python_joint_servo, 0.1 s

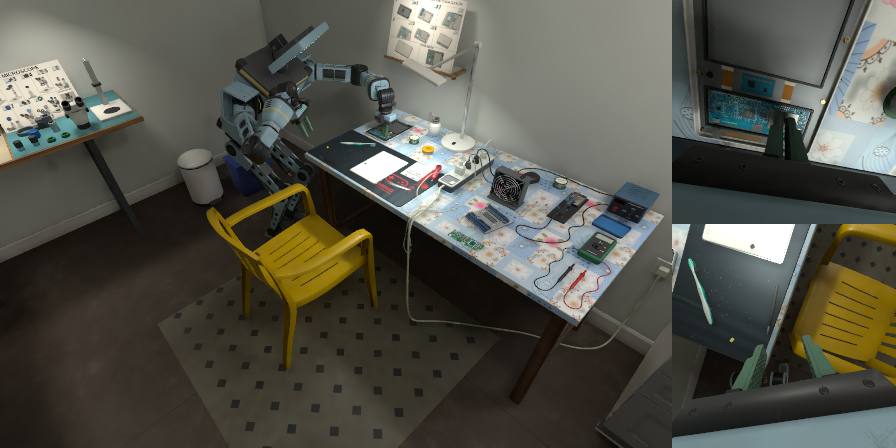R joints 109 47 -46 141 86 -114 -106, 403 -197 178, 35 7 -94, 19 -98 0, 50. L joints 119 27 -86 72 84 -90 -67, 633 188 22, 0 1 -100, 93 -36 0, 5. Torso joints 280. Base. Camera 1331 -1533 1035, -39 64 -66, 88 47 -6
right.servo_j([1.904, 0.816, -0.809, 2.461, 1.508, -1.988, -1.856])
right.gripper.move(0.050)
left.servo_j([2.075, 0.478, -1.501, 1.254, 1.465, -1.572, -1.170])
left.gripper.move(0.005)
torso.move(0.280)
base.move(0.000, 0.000, 0.000)

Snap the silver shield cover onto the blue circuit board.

left.servo_j([2.073, 0.478, -1.501, 1.258, 1.463, -1.570, -1.166])
left.gripper.move(0.007)
